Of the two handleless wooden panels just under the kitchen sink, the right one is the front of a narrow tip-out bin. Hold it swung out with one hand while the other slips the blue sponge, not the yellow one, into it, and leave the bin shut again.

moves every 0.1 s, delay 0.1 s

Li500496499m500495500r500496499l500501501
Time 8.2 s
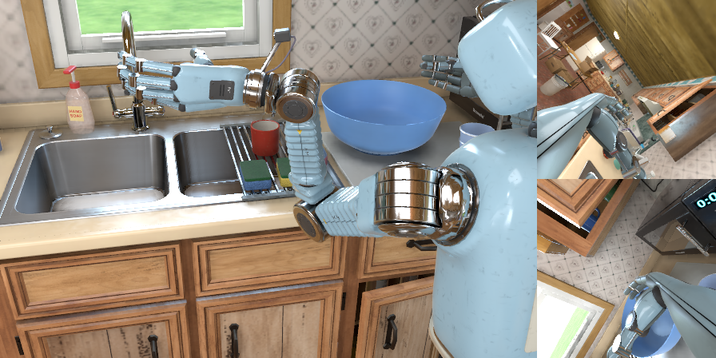C530 R592602556404496528526523594108t516523626i525655627m507655627r489656622l472656603e656664501 L454576482446490584583506555108t516477626i525345627m507345627r489344622l472344603e528655483

Li501487494m499487496r498488494l497497497
Lm499487495r497487494
Li501487493m499487494r497487493
Li501488492m500491497r498491496l498496497
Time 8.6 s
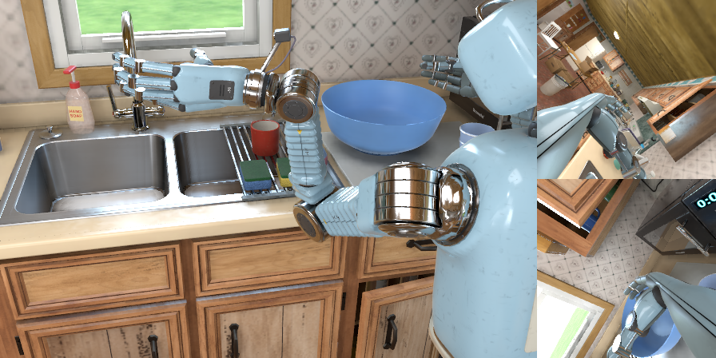C530 R592602556404496528526523594108t516523626i525655627m507655627r489656622l472656603e656664501 L454576482446490583583506555108t516477626i526332621m506331623r486331616l470345603e528655483

Li501488492m500493498r499493497
Li501488491m500495499r499495498
Li501492493m500495499r499495498l499497496
Li500493495m500495499r500495498l499497496
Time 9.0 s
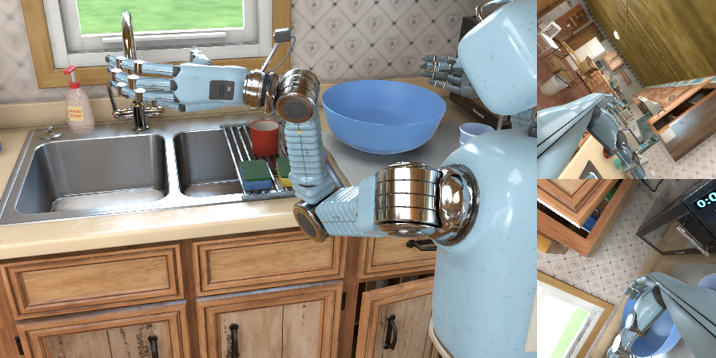C530 R592602556404496528526523594108t516523626i525655627m507655627r489656622l472656603e656664501 L454576482446490583583506555108t516477626i527317611m506323621r485323613l469341600e528655483

Li500495497m500495499r500495498l499497496
Li500497498m500495499r500495498l500500499
Lm500495499r500495497l500502501
Lm500495499r500495497l501503502
Rt500501500i500499500m500499500r500499500l500499501 Lm500495498r500495497l501504503
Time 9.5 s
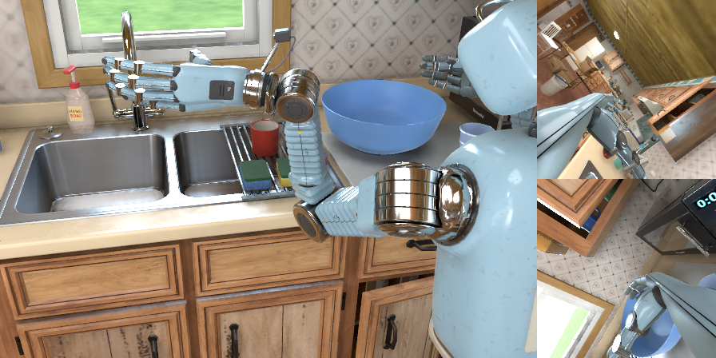C530 R592602556404496528526523594108t516523626i525655627m507655627r489656622l472656603e656664501 L454576482446490583583506555108t516477626i527312608m506315619r485315610l468340598e528655483

R497500500501499499500t500508502i500488500m500488500r500488500l501493503 L498502501499501502500m500495498r499496497l501504503e495508492
R493500501503497496500t500510502l500491503 L494506504498501504500m500495498r499496498l501504503e488520479
R486500503505495492500t500511500i500488500m500488500r500488500 L487513507497502508500m500496498l501503502e488533465
R479500504508494489500t500508499i500495500m500495500r500495500l500496500 L483520511496505513500m500496498r500499499l501503501e495542454
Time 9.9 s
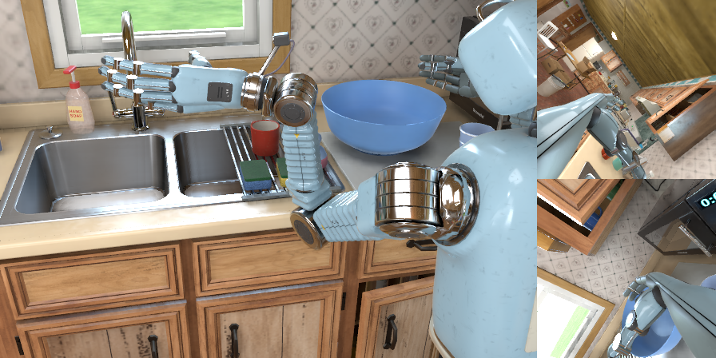C530 R590602556403499525524520595097t516530628i525644627m506644627r489645622l473648607e657663502 L453577484447489584584511554108t516477626i527312608m506309617r484309606l469345601e524663475

R472502504512493485500t500504499i500496500m500496500r500496500l500496500 L481531512495508517500m500496498l501503501e503550438
R466505502516492482500 L482543511494510519500m500496498l500503501e509551421
R462510499519492480500 L487552505494511520500l501504502e515544412
R461514497521494478500t500503498 L493557499495512520500l501504502e518532412
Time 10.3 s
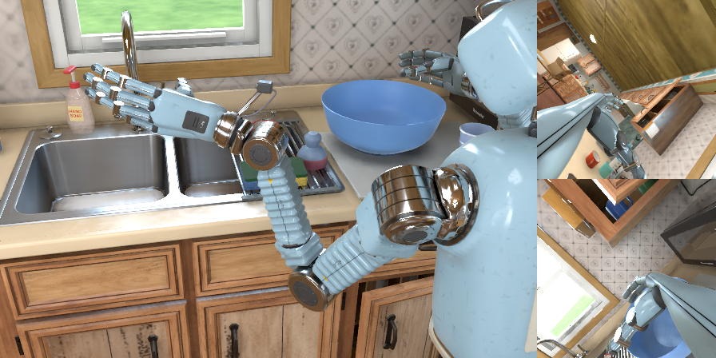C530 R576605558403519516515495599089t516535628i525640627m506640627r489640622l473643607e659659504 L445593489462485591583538541108t516477626i527312608m506304614r484309606l470349603e527684443

R460518493522496478500 L500559495494512519500l501504501e519520420
R458521489522497479500t500503500 L506560493492511518500l500503501
R456523485522497479500i500498500m500499500 L510558492491510517500l500503501
R454524481522498478500i500499500m500499500e482498505 L513556493491510517500l501504501
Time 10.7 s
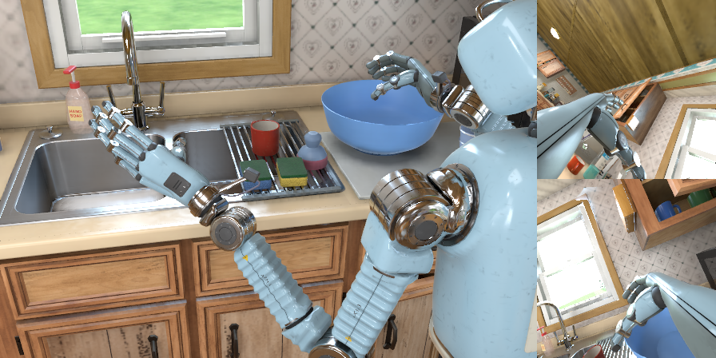C530 R558615555413545521502460592085t516538627i525639627m506639627r489640622l472643607e655659506 L447618488482487597573564522108t516477626i527312608m506303614r484309605l471353604e534689412

R452524478522499478500i500501500m501500500e475496506 L516556494490510517500
R448522475522499478500i500501500m500501500e467495506 L517556494489509516500l501504501
R446520473521500478500e459492506 L517554493489509516500l500504501
R444517473519501477500e452487506 L518554493488509517500
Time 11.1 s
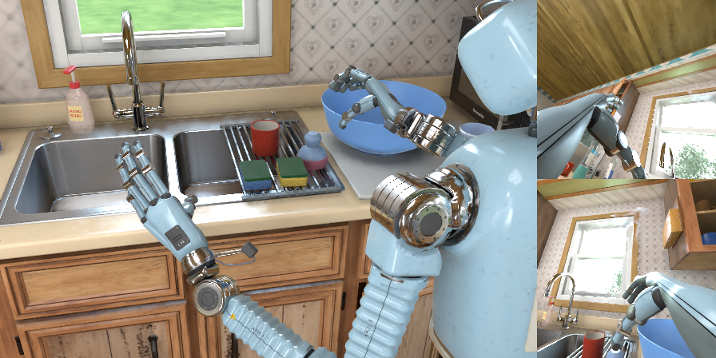C530 R537626546432562538482435574084t516539627i525639627m507639627r489640622l472643607e640656509 L455643485497499600556583503108t516477626i527312608m506303614r484309605l472358606e535687399

R444514474518501476500e449481505 L517555493488510517500l500503500
R446512474517501474500e448476503 L516554492488510517500l501503500
R451510476516500473500e451472501 L516554493488511516500
R456509480515499473500e456470499 L515555494488511516500
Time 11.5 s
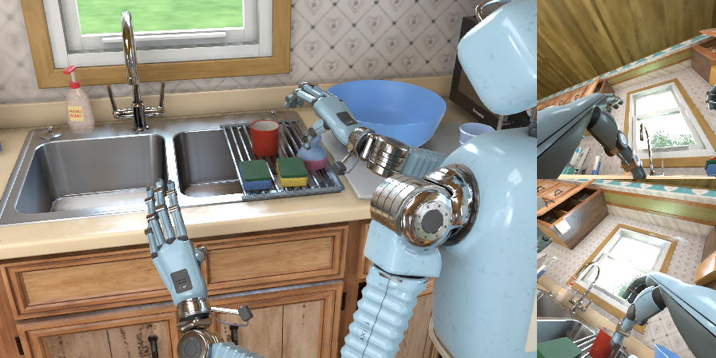C530 R514632535459570558456429555084t516539627i525639627m507640627r489640622l472643607e617646510 L463668481509516598532593482108t516477626i527312608m506303614r484309605l472363606e529684394

R462509484513498472500e463469498 L513555497488511517500
R468510487512496472500e469469498 L512554501487512517500
R474509490511494472500e477471499 L510548505487511515500
R479509494510492473500e484470501 L509541509488510513500
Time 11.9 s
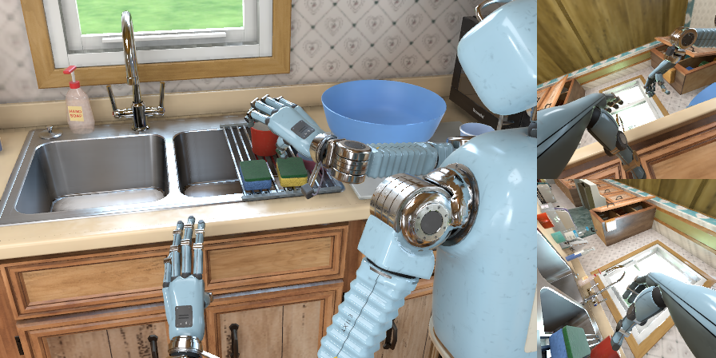C530 R499637530486568572427444538084t516539627i525639627m506640627r489640622l472643607e603633509 L468693479518536591505593462108t516477626i527312608m506303614r484309605l473363606e517680399

R484508497510488474500 L508530510491508510500
R488507499509486474500 L505519508493505507500
R493506500508484476500 L503510504496503504500
R497503500508481480500 L501503502
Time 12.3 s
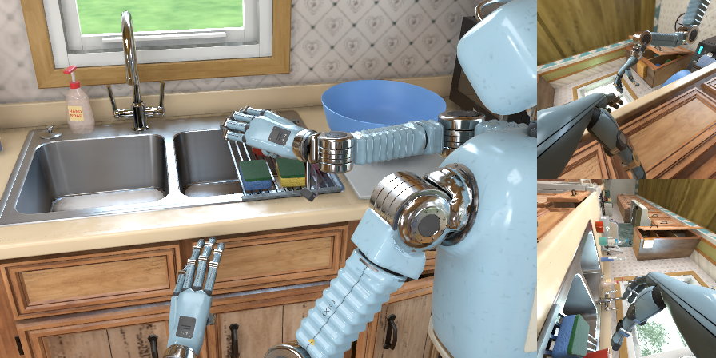C530 R492640529499558582405475517084t516539627i525639627m506640627r489640622l472643607e601620511 L471705482521549585488587452108t516477626i527312608m506303614r484309605l473363606e510678405

R501501500506481485500 L500501501499500500500
R505499499504484489500
R505499498503487492500
R503499499501491495500
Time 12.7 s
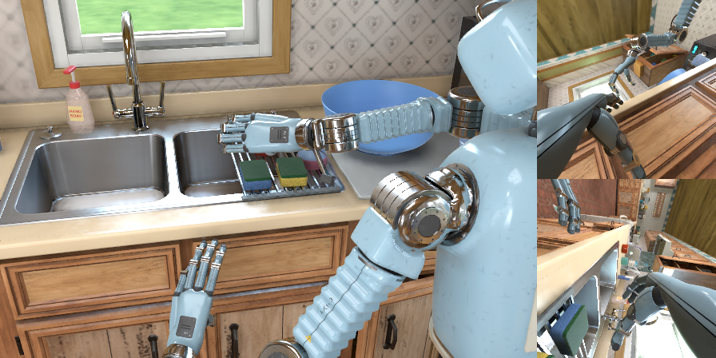C530 R492640529489550586401497490084t516539627i525639627m506640627r489640622l472643607e607612516 L472706482521550584488587452108t516477626i527312608m506303614r484309605l473363606e510678405

R502499500500495498500
hold
hold
L501500501
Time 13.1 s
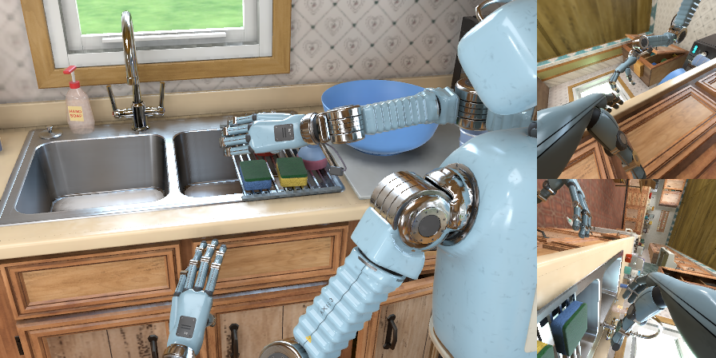C530 R492640529485550585401500483084t516539627i525639627m506640627r489640622l472643607e608610517 L471706482521550584488587452108t516477626i527312608m506303614r484309605l473363606e510678405

R500503501 L502506504
R500506503500500500500e500500500 L502512509
R501509506 L500512513
R501510508500499500500 L498507515
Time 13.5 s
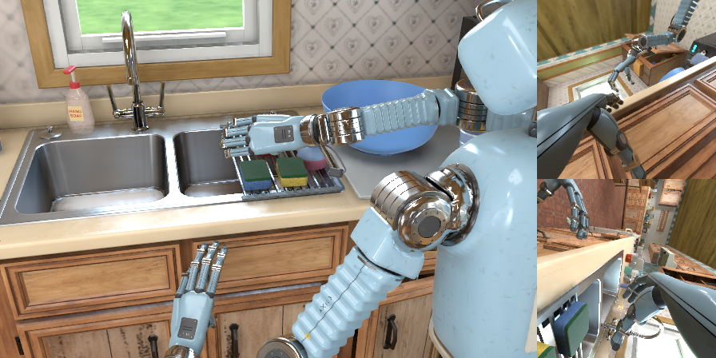C530 R492642529485550585401500483084t516539627i525639627m506640627r489640622l472643607e609611517 L472709485521550584488587452108t516477626i527312608m506303614r484309605l473363606e508678411

R501513509 L497503517
R501515510500499500500 L497501519
R500517510 L496500519
R500516511500499500500 L496499517499500501500
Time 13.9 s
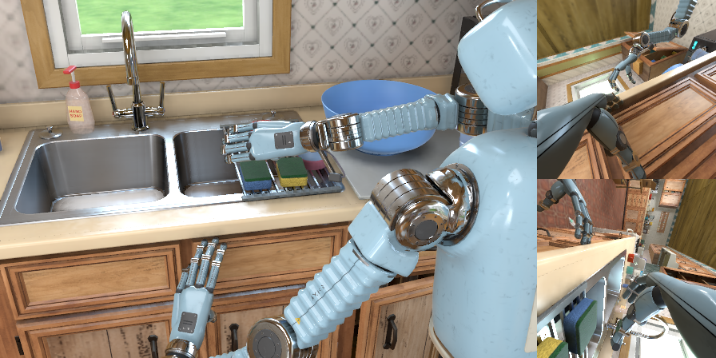C530 R492648534484550585402500481084t516539627i525639627m506640627r489640622l472643607e610615517 L471711493522549584488587452108t516477626i527312608m506303614r484309605l473363606e504676420

R500515509500499500500 L497499512498500501500
R501514508500499500500 L497499507495500501500
R501514506 L497498499490500502500r500500501
R501513504 L497496493485500504500m499500500
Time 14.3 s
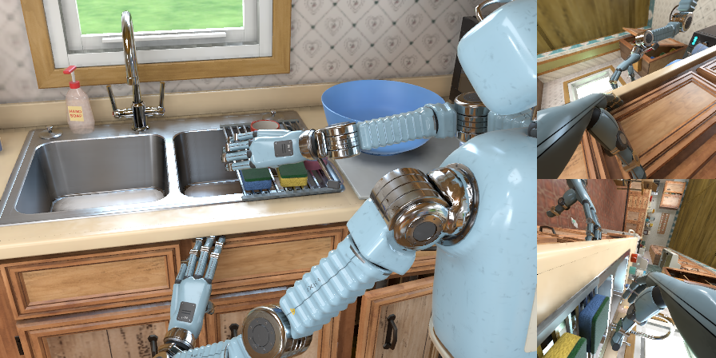C530 R492655538483550585402500480084t516539627i525639627m506640627r489640622l472643607e610620517 L469710497521554581486584447108t516477626i527312608m507303613r484308604l473363606e505676416

R500511502 L497493491482500504500m497502502r500502504
R500510503 L497491492481499504500m496505504r500505506
R501509503 L498489493481499504500m494508506r500508508
R502508502 L499488494480500504500m493509507r499508508
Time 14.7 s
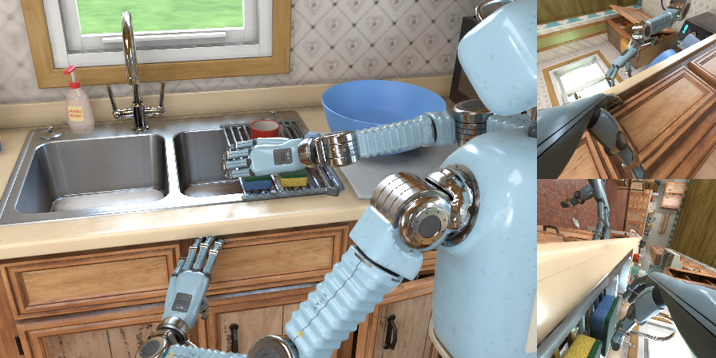C530 R492660538483550585402500480084t516539627i525639627m506640627r489640622l472643607e610623516 L467708491516573566481568429108t516477626i527312608m507298610r484305603l473363606e505673397

R502508502 L499486495480500504500m492509507r499508508
R501508501 L499483496480499505500m492509508r500509509
R502507501 L499481496480499505500m493509508r501509509
R502507501 L500479495480500505500r504509510
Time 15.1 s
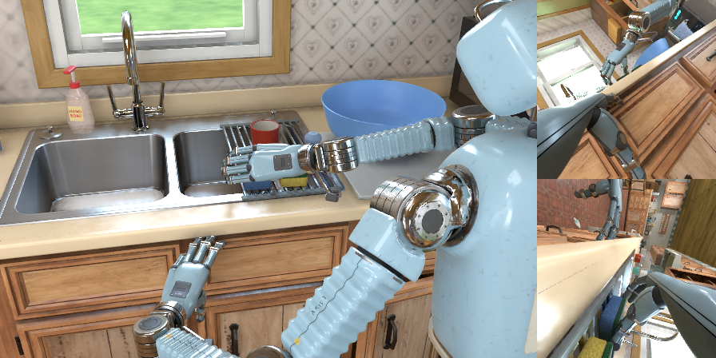C530 R492663539483550585402500480084t516539627i525639627m506640627r489640622l472643607e610626515 L467705486513587548478550416108t516477626i527312608m504293607r481303601l473363606e501664385

R502507501 L501477495481500505500r506508509
R502506500t501499500 L501477494483499506500
L502480493487500507500
R502501500 L502482493491500506500r507511511
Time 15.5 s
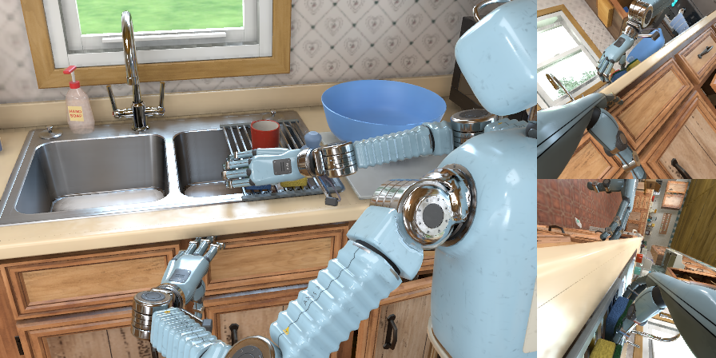C530 R492666539483550585402501480085t515538627i525639627m506640627r489640622l472643607e610627515 L467702482511594532478534408108t516477626i527312608m503289603r480300598l473363606e497653379

R501501500500499501500 L501486496
L499495502493500504500m495507505
Lm496504503r501501501
R500501501t502501500 Lm495505504
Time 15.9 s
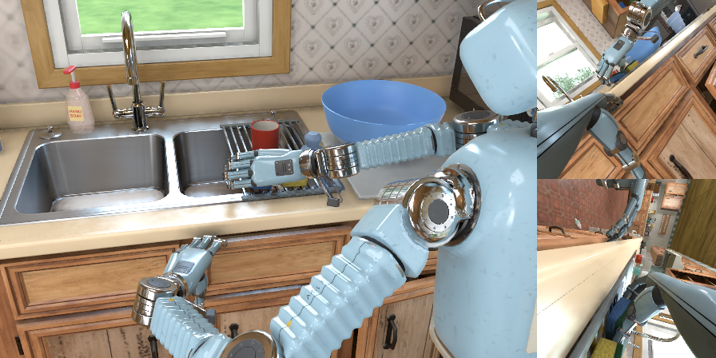C530 R492666539482550585402500480085t515538627i525639627m506640627r489640622l472643607e610628515 L468697479507595529476530408108t516477626i527312608m502301614r487311609l473363606e496649376

Lm495507506
Lm495507506
Rt501506501i500494500m500494500r500494500l500495500 L498504502496500501500m495507506
Rt500512501i500488500m500488500r500488500l500489500 L499510499499499500500m497504503
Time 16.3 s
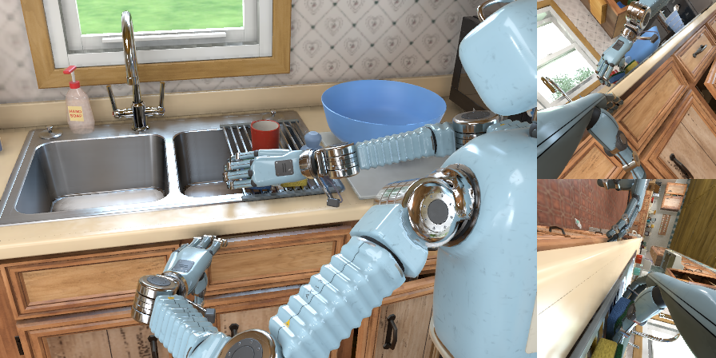C530 R492666538482550585402500480084t516539627i525639627m506640627r489640622l472643607e611628515 L468697480507595529476530408108t516477626i527312608m501302616r487311610l473363606e496650376

Ri500488500m500488500r500488500l500489499 L500517495503499498500
Rt500511500i500495500m500489500r500490500l500490499 L501519489504499498500
R498501500t501504500i500495500m500495500l500496499 L502519483504499498500
Rt501504500m500497500l500497500 L503521480505499498500
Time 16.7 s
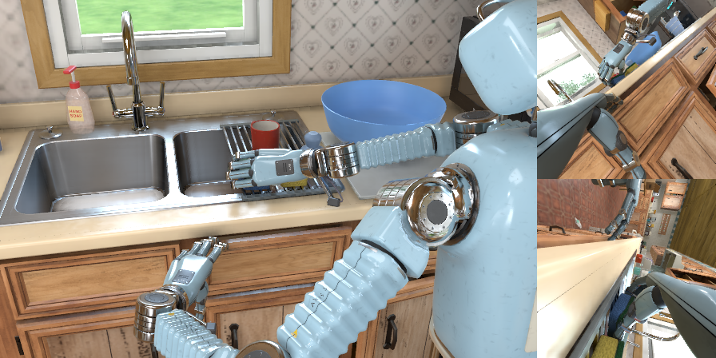C530 R493666539483550585402500480061t515550628i525628627m506626627r489626622l473629606e611628515 L469701478509592539476540411108t516477626i527312608m500299612r487309608l473363606e503658376

Rt501501500i500499500m500499500r500496500l500495500 L502522480505500497500m499505505
Rt501504500i500498500m500498500r500496500 L502523482505500497500
Rt501506500i500497500m500497500r500496500 L503524484505499497500
Rt502507500i500496500 L503523486505499497500r499502503
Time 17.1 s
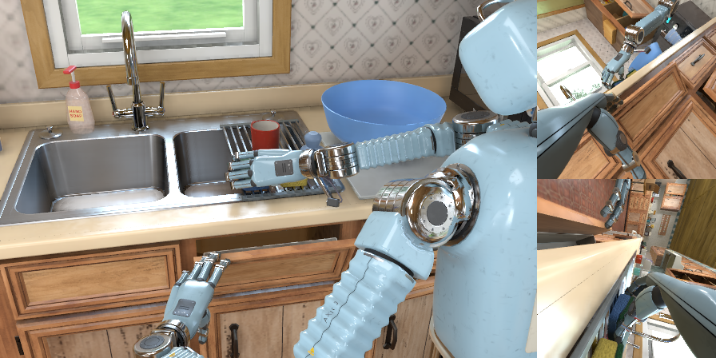C530 R492666539482550585402500479058t515551628i525626627m506625627r489622622l473624606e610628515 L471708470512585552478553418108t516477626i527312608m501298611r488309607l473363606e510666378

R499499500t502507500i500496500m500497500r500498500l500498500 L503522488505499497500
R500492500t502506500i500495500m500496500r500498500l500497500 L502520491504499498500m498504504
R500483499i500496500r500497500e501484504 L502518493503500498500r501505504
R501473496499500500500t501503500r500497500l500497500 L501514495501500498500r502506506
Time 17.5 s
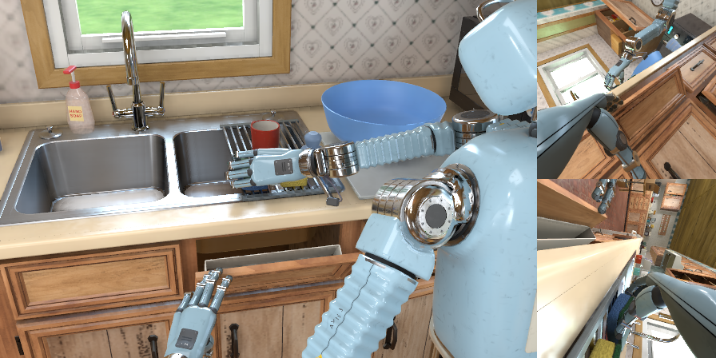C530 R492664538482550585402500479050t516556628i525623627m506622627r489619622l472621606e610624516 L472715465514577562479563425108t516477626i527312608m501299611r488309607l473363606e512671383

R503468490497500499500m500497500r500497500 L501510497500499498500r502507506
R508472478491500497500l500498500 L501507499m498503503r501506505
R511481466486500496500t500501500 Lr500505504
R512490459484500495500i500499500r500499500l500499500 Lm498503503r500502503
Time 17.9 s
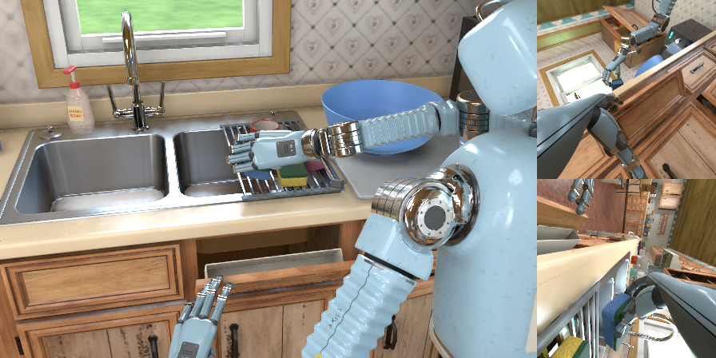C530 R495652531483558580402501479048t516556628i525622627m506620628r489616622l472619606e612613518 L473717464516575565481567428108t516477626i527312608m501299612r489311609l473363606e512672384

R513495457482500494500
R513497458482500494500
R512499458482500495500e499491500 Lm499504504
R511504461482500495500
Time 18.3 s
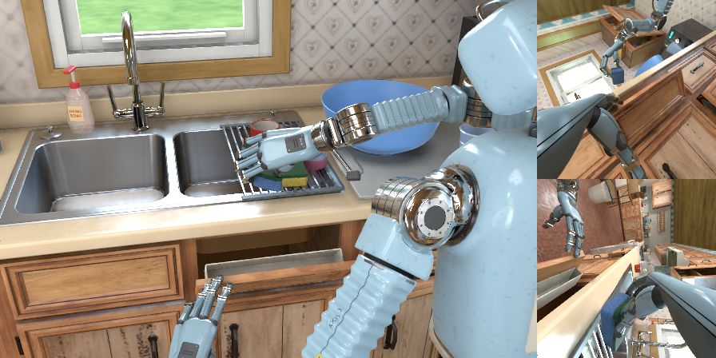C530 R500651511488578562402503479048t516556628i525622627m506620628r489615622l472618606e612608518 L473717463516575565481566428108t516477626i527312608m501299612r489310609l473363606e512672384

R510509466482500494500 Lr499502502
R509516473481500494500t500501500m500499500
R507522477481500495500
R506527482482500495500
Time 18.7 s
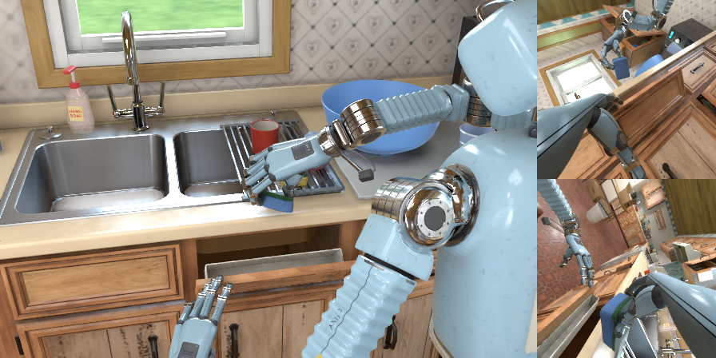C530 R505656496495592538403504478048t516556628i525622627m506620628r489615622l472618606e612612518 L473717463516575565481566428108t516477626i527312608m502299612r489310609l473363606e512672384

R505532486483499494500
R504534490483499495500 Lr499502501
R503534492485500496500
R502532498489500497500
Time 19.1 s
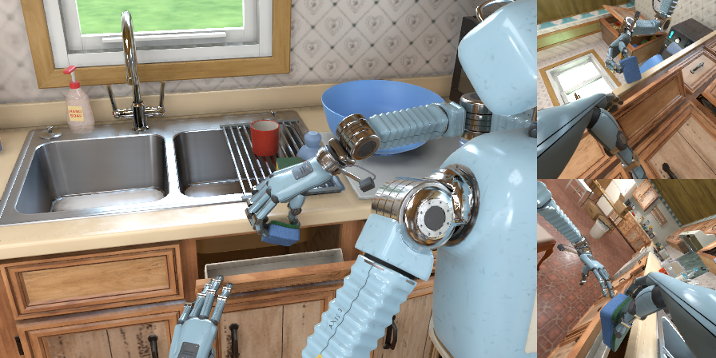C530 R507671489502599513403506475048t516556628i525622627m506620628r489615622l472618606e613623517 L473717463516575564481566428108t516477626i527312608m502299612r489310608l473363606e512672384

R500529503493500498500 Lr499501502
R499523505496500499500 Lm500504504
R499518505
R500510504 L500504502
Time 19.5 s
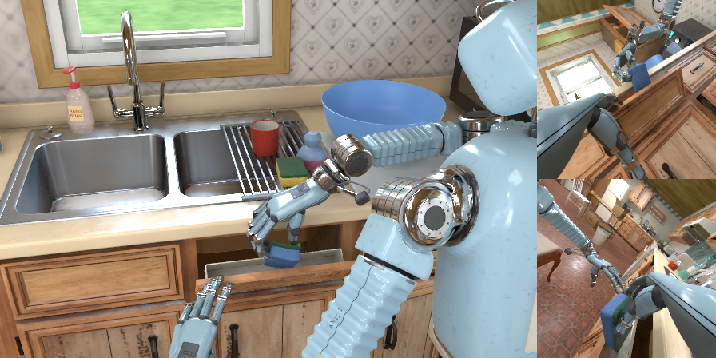C530 R507682489505600504403506475048t516556628i525622627m506620628r489615622l472618606e613630516 L473717463516575564481566428108t516477626i527312608m502299612r489309608l473363606e512672384

hold
hold
R500500500 Lm500503503
R500501501499500499500
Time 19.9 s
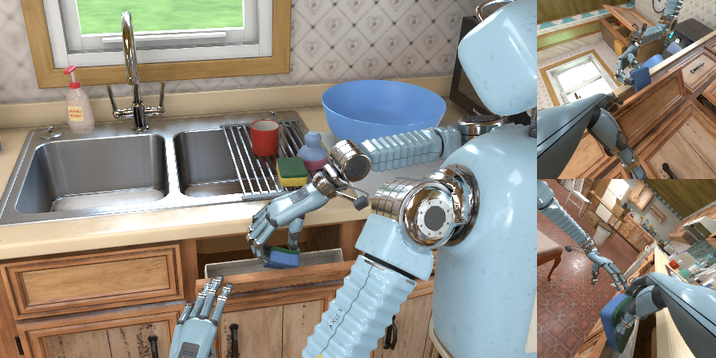C530 R507684490505600504403506475048t516556628i525622627m506620628r489615622l472618606e614630516 L473717463516575565481566428108t516477626i527312608m502299612r489309608l473363606e513672384

R499503504499498497500e495494499
R498504507498496496500e491493498
R497506510497495494500
R496508511497495494500
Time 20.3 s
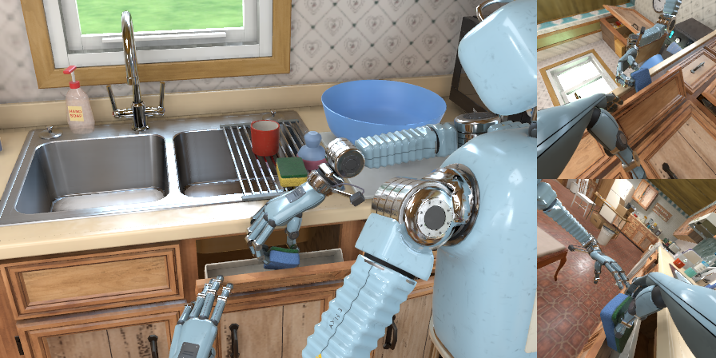C530 R507686492511599501405511469048t516556628i525622627m506620628r489615622l472618606e610628514 L473717463515575565481566428108t516477626i527312608m502299611r489309608l473363606e513672384

R497509510499497497500 Lr498502502
R499510509502499500500 L500503501
R499509507506501502500
R499508505508502504500
